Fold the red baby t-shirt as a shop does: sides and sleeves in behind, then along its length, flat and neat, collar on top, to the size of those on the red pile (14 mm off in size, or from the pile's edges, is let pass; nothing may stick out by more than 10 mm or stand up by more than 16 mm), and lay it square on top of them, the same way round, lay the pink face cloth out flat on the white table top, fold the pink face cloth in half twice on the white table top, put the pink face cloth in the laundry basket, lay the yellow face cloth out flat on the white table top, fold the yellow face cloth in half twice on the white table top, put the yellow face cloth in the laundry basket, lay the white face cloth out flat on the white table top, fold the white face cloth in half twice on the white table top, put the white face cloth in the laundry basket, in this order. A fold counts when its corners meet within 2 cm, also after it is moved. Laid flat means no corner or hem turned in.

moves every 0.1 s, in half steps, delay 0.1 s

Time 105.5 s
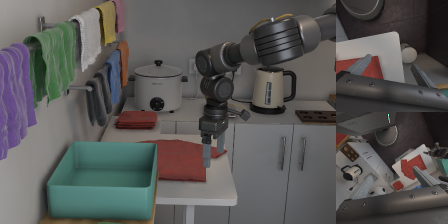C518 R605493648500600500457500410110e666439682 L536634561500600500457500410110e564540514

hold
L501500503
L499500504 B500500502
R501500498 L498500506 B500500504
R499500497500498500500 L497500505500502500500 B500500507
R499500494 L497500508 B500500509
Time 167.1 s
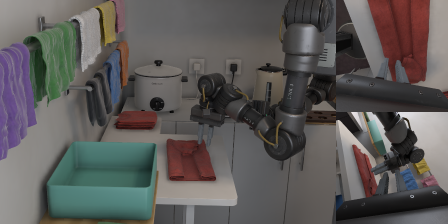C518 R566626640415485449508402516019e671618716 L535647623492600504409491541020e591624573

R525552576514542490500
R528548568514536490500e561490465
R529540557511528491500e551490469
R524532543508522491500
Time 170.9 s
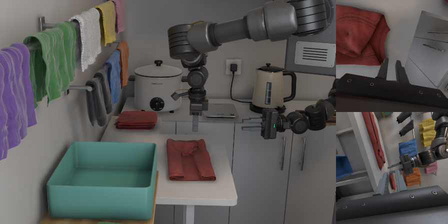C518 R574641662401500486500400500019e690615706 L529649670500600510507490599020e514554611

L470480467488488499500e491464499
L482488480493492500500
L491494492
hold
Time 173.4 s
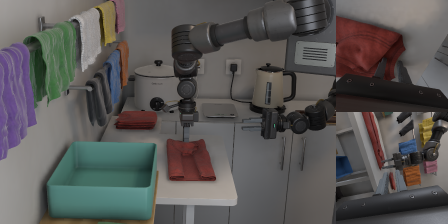C518 R574641662401500486500400500019e690615706 L521661663500600498498502600029e517557614

L500500500
hold
hold
hold
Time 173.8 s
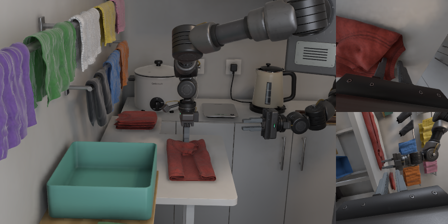C518 R574641662401500486500400500019e690615706 L521661663500600498498502600029e517557615

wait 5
L501502498
L500504500
hold
L500504500
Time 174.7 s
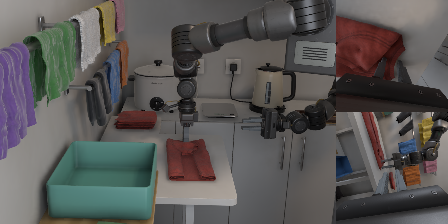C518 R574641662401500486500400500019e690615706 L521661663500600498498502600029e517557614

hold
L500506500500502500495
hold
hold
hold
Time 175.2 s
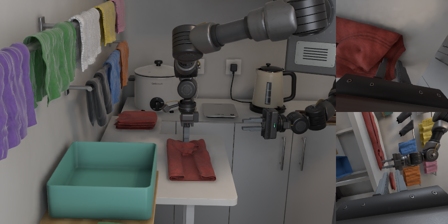C518 R575641662401500486500400500019e690615706 L521661663500600497498503600025e517557615

L500504500503500499495
L500506500
hold
hold
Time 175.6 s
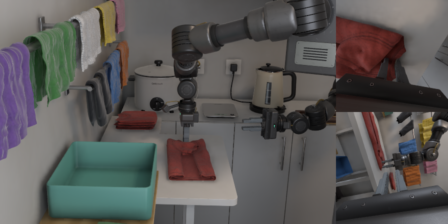C518 R574641662401500486500400500019e690615706 L521661663500600498498502600020e517557614

L500504500500500500496
hold
L499506502
hold
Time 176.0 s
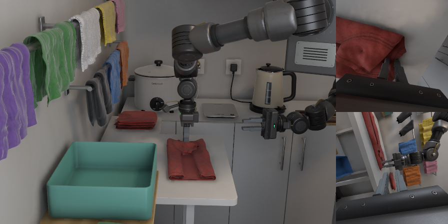C518 R574641662401500486500400500019e690615706 L521661662500600497498502600016e517557614

L499506502501500498496
hold
hold
hold
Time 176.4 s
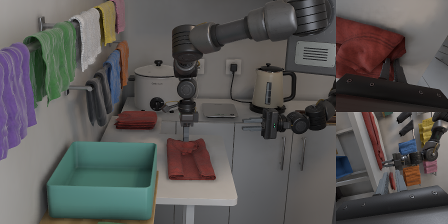C518 R575641662401500486500400500019e690615706 L521661663500600498498502600012e517557615

L500504500502500501494
L500506500502500501494
L502506501500500500495
hold
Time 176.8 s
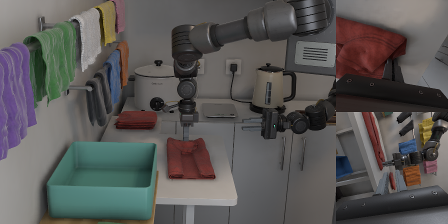C518 R574641662401500486500400500019e690615706 L521661662500600498498502600003e517557614

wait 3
L500504500
hold
hold
L502506501
hold
hold
L499472497510498500500
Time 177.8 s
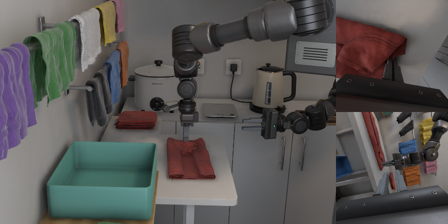C518 R575641662401500486500400500019e690615706 L521661663500600497498503600002e517557615

L500444493517498500500
L497426486520498499500
L502430477517500500500
L502434472516500499500
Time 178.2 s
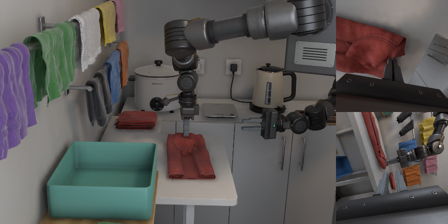C518 R574641662401500486500400500019e690615706 L521651661500600507497493600002e511552606

L502438470514500500500
L501444464514500500500
L501446460514500500500
L500450454516500499500
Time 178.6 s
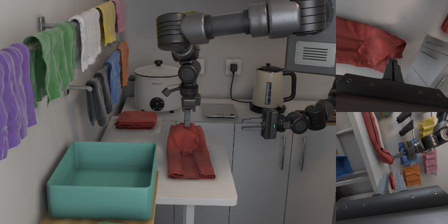C518 R574641663401500486500400500019e690615706 L521639655499598517498483598002e505545592

L501452450516500499500e486472415
L500458447514500500500e490476413
L503464443514500500500e495478409
L502470441514500500500e501490401
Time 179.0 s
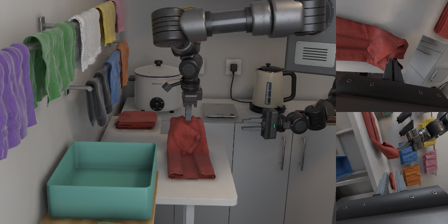C518 R574641662401500486500400500019e690615706 L521630645499596527497473596002e502540575

L502474438514500500500
L501482435514500500500
L501486435514500500500
L502492433514500500500
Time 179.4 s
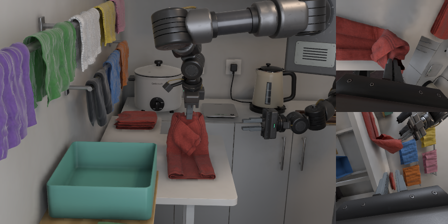C518 R574641662401500486500400500019e690615706 L521625632498593536497464593002e503538555

L501496435514502500500
L502502433516502499500
L502508433516500499500
L501514432514500500500
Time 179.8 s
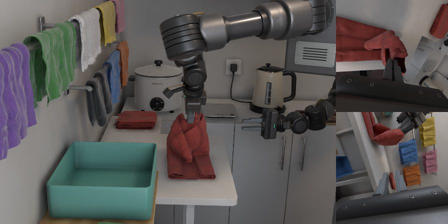C518 R574641662401500486500400500019e690615706 L522625620499589545498455589002e510541534

L501518435514500500500
L502524438514500500500
L502530441514500500500
L501534442514500500500
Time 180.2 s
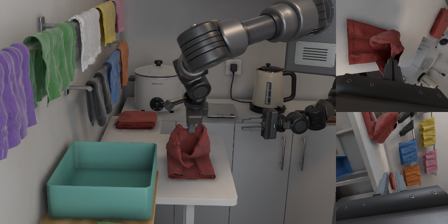C518 R574641662401500486500400500019e690615706 L522629607499584553498447584002e521544515

L500540444516500501500
L501544450516500501500
L501550452514500500500
L500554458514498500500e520514485
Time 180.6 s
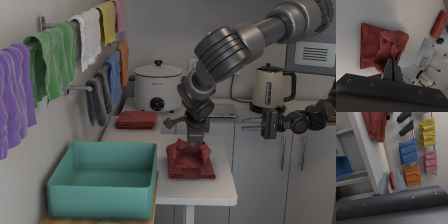C518 R574641662401500486500400500019e690615706 L522637596498579562499438579002e531545504

L500558461514498500500e513516492
L503560468514500500500
L501560474514500500500
L501540484
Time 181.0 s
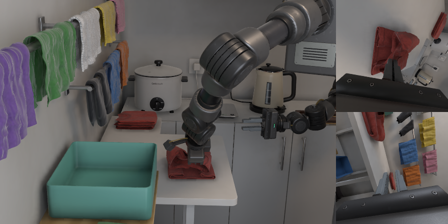C518 R574641662401500486500400500019e690615706 L522648589498572569498431572002e534549502

L500518493504500501500
L500502500
hold
hold
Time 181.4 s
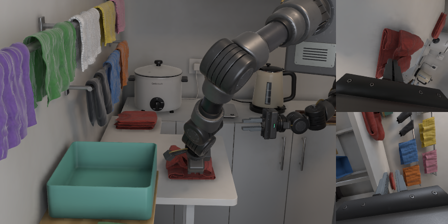C518 R574641662401500486500400500019e690615706 L522652588498570571499429570002e534552502

hold
L499504497
L500508493
L501512491
L502512494500500500510
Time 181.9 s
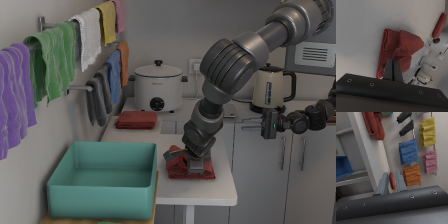C518 R574641662401500486500400500019e690615706 L522653587498570571498429570002e535552502

L501508496500500500506
L499500497500500500511
L500496500
L500494500500500500514
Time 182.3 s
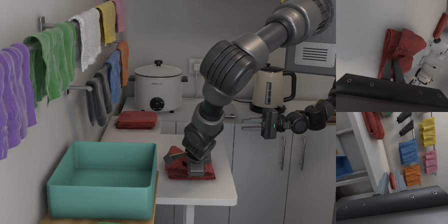C518 R574641662401500486500400500019e690615706 L523654586498570571498429570006e535553503

L500496500
L499496497
L500494486
L500494468
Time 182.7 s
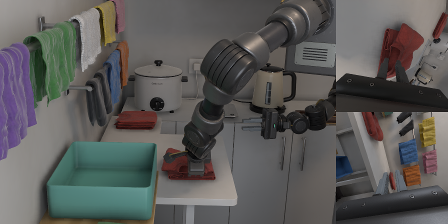C518 R574641662401500486500400500019e690615706 L523654586498570571498429570020e535552502

L502494458
L502492458498500499506
L501476471487500498500
L499460487474500499511
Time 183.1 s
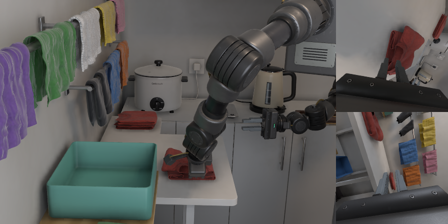C518 R574641662401500486500400500019e690615706 L523652579498570571498429570023e538549499

L501450498467500499500
L501448498466500500506
L502448497464500499500
L499450494467500499500
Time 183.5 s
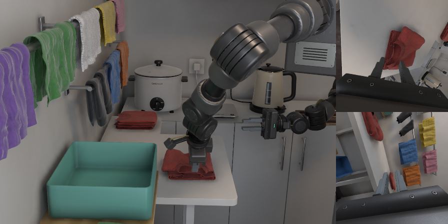C518 R574641662401500486500400500019e690615706 L523644577499583556498444583040e540542496

L498468496478502500500
hold
hold
L502500501498500499500
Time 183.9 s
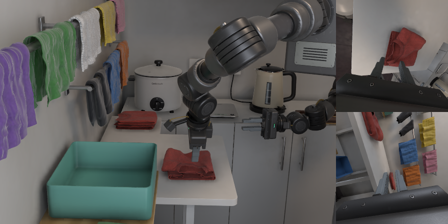C518 R574641662401500486500400500019e690615706 L523637576499590543498457590040e538540497

hold
hold
hold
L499518504513500499495
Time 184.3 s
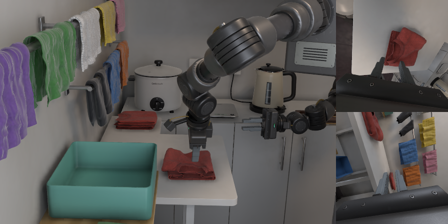C518 R574641662401500486500400500019e690615706 L523637577499591542498458591040e537540497

L498534506524500500490
L498546503533498501500
L497544505535498502495
L497544505533500501500
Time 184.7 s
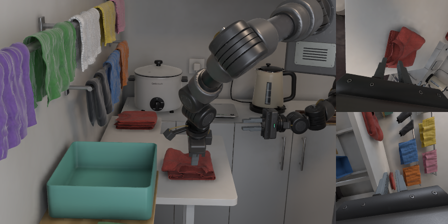C518 R574641662401500486500400500019e690615706 L523642578499585553498447585030e539542496

L495544507532500503495
L497544505532500503500e489540519
L500542507530500502500
L500530517522500500500
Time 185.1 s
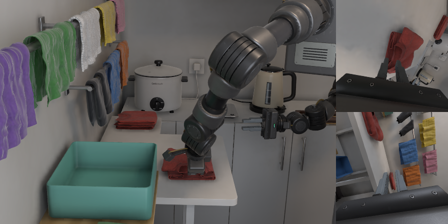C518 R574641662401500486500400500019e690615706 L522651579498571570498430571020e538548498

L499520529
L499508533
L500502532
L501500527
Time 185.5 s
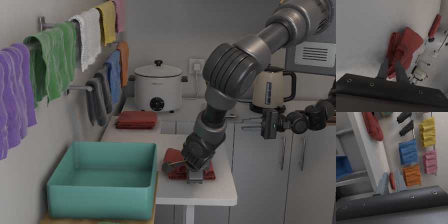C518 R574641662401500486500400500019e690615706 L522656583498564577498423564020e536555502

L501500527
L501500527
L499500526
L499498519
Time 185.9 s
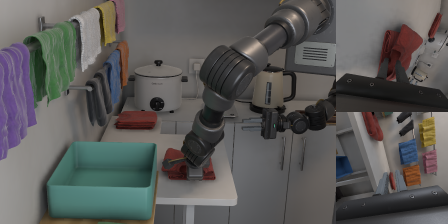C518 R574641662401500486500400500019e690615706 L522656588498564577498423564020e534556504

hold
hold
hold
L501500498500500500490
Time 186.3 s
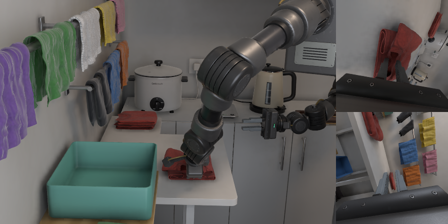C518 R574641662401500486500400500019e690615706 L522656591498564577498423564020e534557505

L500500500
L500500500
hold
L500500500500500500490
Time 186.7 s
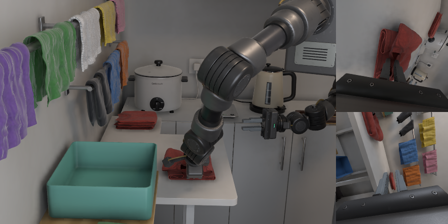C518 R574641662401500486500400500019e690615706 L522656591498564577498423564010e534557505

hold
hold
hold
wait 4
L501476503494500501500
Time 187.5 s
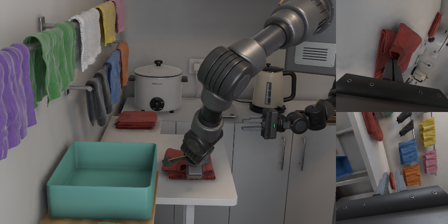C518 R574641662401500486500400500019e690615706 L522656591498564577498423564002e534557505

L502450508487500501500
L500434517482500502500
L501436523483500500500
L499440529484500499500
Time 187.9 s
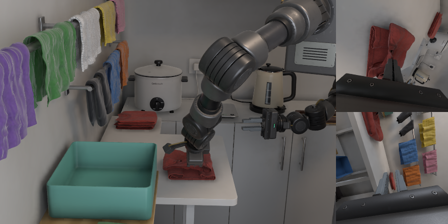C518 R574641662401500486500400500019e690615706 L522647593497570571499429570002e534551503

L499442533484500499500
L500446539483502500500e472474519
L498448545483502500500
L499454550484500499500
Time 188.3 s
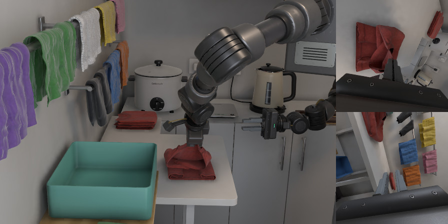C518 R574641662401500486500400500019e690615706 L522635599498577563499437577002e531546504

L498458555484500499500
L499462558484500499500
L499466560483500500500
L499474565483500500500
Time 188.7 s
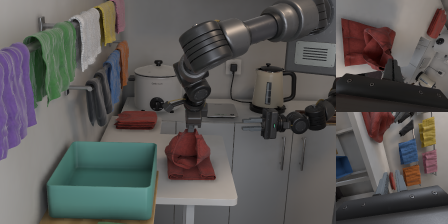C518 R574641662401500486500400500019e690615706 L521627610498584555498445584002e522543513

L499480568483500500500
L499486568484500499500
L499492568484500499500e449476616
L498498569483500500500
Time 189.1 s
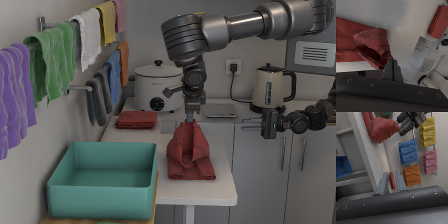C518 R574641662401500486500400500019e690615706 L521624623499589546498454589002e511541532

L498504569483500500500
L498510569483500500500
L498516569483500500500
L499522568483500500500
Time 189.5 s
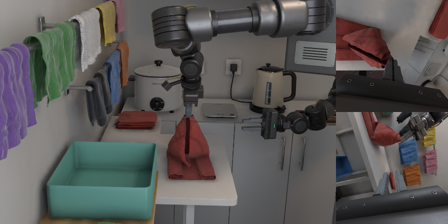C518 R574641662401500486500400500019e690615706 L521625636499594535498465594002e503537555

L499528565484500499500
L499534560484500499500
L501540559486500500500
L501546554484500501500
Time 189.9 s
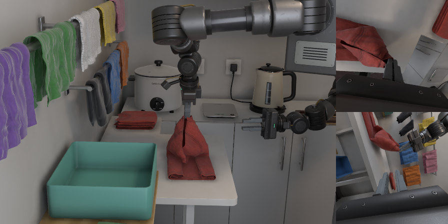C518 R574641662401500486500400500019e690615706 L520631649500597524498476597002e502539576

L499552550484500501500
L498556545483500500500
L499560540483500500500
L499564536484500501500e532530580
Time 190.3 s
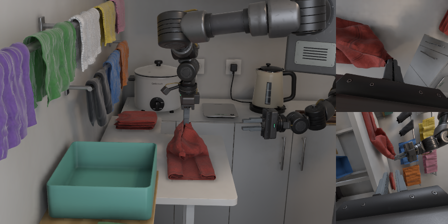C518 R574641662401500486500400500019e690615706 L520641659500599514498486599002e506544594

L499566529484500501500
L500570522484500501500
L500566517486500500500
L500546510490500500500
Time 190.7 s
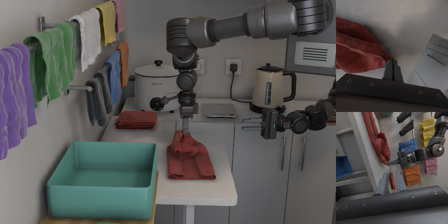C518 R574641662401500486500400500019e690615706 L520654664500600503498497600002e513551610

hold
hold
hold
hold
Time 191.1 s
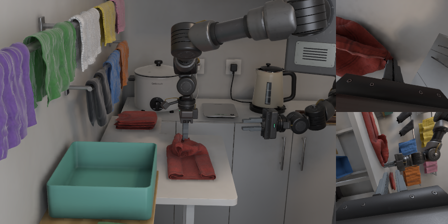C518 R574641662401500486500400500019e690615706 L520658665499600500498500600002e516555615

hold
hold
L500500500500500500510
L501500498501500498514
